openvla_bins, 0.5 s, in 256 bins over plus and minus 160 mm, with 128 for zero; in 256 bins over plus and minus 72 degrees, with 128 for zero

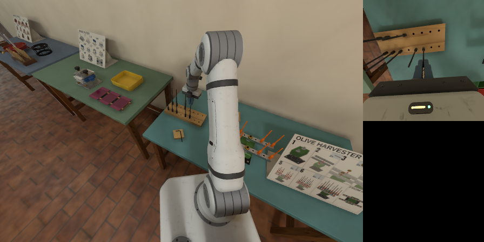R 63 -122 881, 0 61 79, 87 39 -30, 3. Base. Camera 808, 0 -62 -79

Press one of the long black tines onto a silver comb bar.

166 109 47 128 128 128 0 128 128 128
